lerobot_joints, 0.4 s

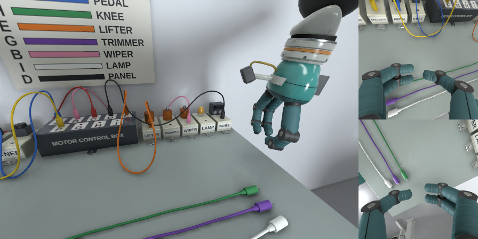R joints 103 72 -105 115 -84 56 -102, 426 -213 904, 5 11 -99, 95 -30 2, 22, tips 0 -20 130, 12 19 131, -12 19 130. L joints 85 123 -111 127 -81 20 -85, 340 437 911, 50 -24 -83, -15 -97 19, 16, tips 0 17 130, 12 -16 131, -12 -16 131. Torso joints 477. Base. Head -7 25. Camera 199 -11 1064, 90 -11 -42, -12 -99 0
{"right_j1.pos": 102.9, "right_j2.pos": 71.5, "right_j3.pos": -104.9, "right_j4.pos": 114.9, "right_j5.pos": -83.9, "right_j6.pos": 56.1, "right_j7.pos": -102.3, "right_grip.pos": 18, "right_thumb_x.pos": 0.0, "right_thumb_y.pos": -20.1, "right_thumb_z.pos": 129.7, "right_index_x.pos": 11.5, "right_index_y.pos": 19.3, "right_index_z.pos": 130.9, "right_middle_x.pos": -11.5, "right_middle_y.pos": 19.4, "right_middle_z.pos": 130.4, "left_j1.pos": 84.7, "left_j2.pos": 122.6, "left_j3.pos": -111.2, "left_j4.pos": 127.4, "left_j5.pos": -81.0, "left_j6.pos": 19.9, "left_j7.pos": -85.4, "left_grip.pos": 13, "left_thumb_x.pos": 0.0, "left_thumb_y.pos": 17.2, "left_thumb_z.pos": 129.8, "left_index_x.pos": 11.5, "left_index_y.pos": -15.9, "left_index_z.pos": 130.8, "left_middle_x.pos": -11.5, "left_middle_y.pos": -16.1, "left_middle_z.pos": 130.8, "t1.pos": 477.4, "forward.pos": 0.0, "left.pos": 0.0, "turn_left.pos": 0.0, "pan.pos": -7.0, "tilt.pos": 24.9}

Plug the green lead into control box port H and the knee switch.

{"right_j1.pos": 104.1, "right_j2.pos": 59.0, "right_j3.pos": -109.3, "right_j4.pos": 116.7, "right_j5.pos": -92.9, "right_j6.pos": 64.4, "right_j7.pos": -105.6, "right_grip.pos": 18, "right_thumb_x.pos": 0.0, "right_thumb_y.pos": -20.0, "right_thumb_z.pos": 129.8, "right_index_x.pos": 11.5, "right_index_y.pos": 19.2, "right_index_z.pos": 130.9, "right_middle_x.pos": -11.5, "right_middle_y.pos": 19.4, "right_middle_z.pos": 130.3, "left_j1.pos": 81.0, "left_j2.pos": 117.8, "left_j3.pos": -105.5, "left_j4.pos": 121.1, "left_j5.pos": -88.5, "left_j6.pos": 45.7, "left_j7.pos": -66.7, "left_grip.pos": 13, "left_thumb_x.pos": 0.0, "left_thumb_y.pos": 17.3, "left_thumb_z.pos": 130.5, "left_index_x.pos": 11.5, "left_index_y.pos": -15.7, "left_index_z.pos": 130.6, "left_middle_x.pos": -11.5, "left_middle_y.pos": -16.0, "left_middle_z.pos": 130.8, "t1.pos": 477.3, "forward.pos": 0.0, "left.pos": 0.0, "turn_left.pos": 0.0, "pan.pos": -6.9, "tilt.pos": 25.0}
